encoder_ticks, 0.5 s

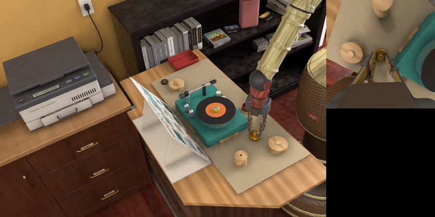R joints 7 12 36 102 0 30 -35, 520 -63 65, 1 0 -100, 45 -89 0, 31. Torso joints 269. Camera 1277 582 1207, -33 -63 -71, -81 57 -13
2133,2183,2452,3207,2053,2388,1655,31,269

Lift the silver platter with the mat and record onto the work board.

2171,2138,2393,3192,2051,2508,1598,34,269
